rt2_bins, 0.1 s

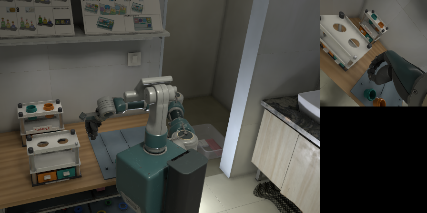R 531 -72 234, 0 0 -100, 99 -11 0, 15, tips 15 30 124, 24 59 125, 6 61 125, -10 43 56, -22 41 51. Base. Camera -563 638 1092, 61 -64 -47, -70 -71 7

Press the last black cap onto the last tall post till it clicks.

0 134 142 133 128 127 137 255 128 128 128 128 128 128 128 128 128 128 128 128 128 128 128 128 128 128
